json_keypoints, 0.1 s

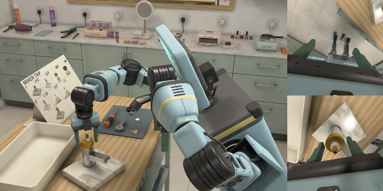R 571 -154 1012, 0 0 -100, -97 -24 0, 66. L 324 168 1212, 0 0 -100, 0 -100 0, 110. Base. Camera 516 1082 1825, -13 -89 -45, -99 16 -1
{"right": {"points": [570.2, -154.4, 1131.5, 612.2, -144.1, 1011.6, 528.8, -164.7, 1011.4]}, "left": {"points": [324.4, 168.5, 1332.2, 324.4, 103.3, 1212.4, 324.4, 233.3, 1212.1]}, "base": [0.0, 0.0, 0.000]}

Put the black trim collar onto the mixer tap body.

{"right": {"points": [570.2, -153.4, 1138.5, 612.2, -143.1, 1018.6, 528.9, -163.7, 1018.4]}, "left": {"points": [324.4, 168.6, 1332.2, 324.4, 103.4, 1212.4, 324.4, 233.4, 1212.1]}, "base": [0.0, -0.2, 0.000]}
